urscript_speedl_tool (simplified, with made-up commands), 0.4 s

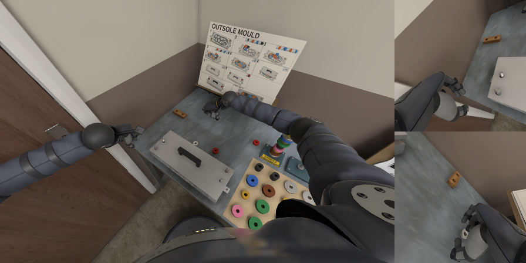R 82 596 576, 12 99 11, -75 2 66, 23, tips 16 21 106, 17 73 108, 6 44 74, -10 40 66, -22 39 60. L -279 500 329, 0 100 1, 23 1 -97, 23, tips 15 -28 125, 24 -65 126, 7 -66 126, -10 -40 66, -21 -39 60. Base. Head -14 52. Camera 630, 0 79 61, 100 0 0

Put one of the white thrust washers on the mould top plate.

right: speedl(in_tool([-0.099, 0.043, 0.057, 0.07, -0.08, 0.56]), a=5)
right: rq_move(191)
right: set_thumb([0.000, 0.000, 0.000])
right: set_index([0.000, 0.000, 0.000])
right: set_middle([0.000, 0.000, 0.000])
right: set_ring([0.000, 0.000, 0.000])
right: set_little([0.000, 0.000, 0.000])
left: speedl(in_tool([0.000, 0.000, 0.000, 0.00, 0.00, 0.00]), a=5)
left: rq_move(196)
left: set_thumb([0.000, 0.000, 0.000])
left: set_index([0.000, 0.000, 0.000])
left: set_middle([0.000, 0.000, 0.000])
left: set_ring([0.000, 0.000, 0.000])
left: set_little([0.000, 0.000, 0.000])
set_base([0.000, 0.000, 0.000])
set_head([0.00, 0.00])
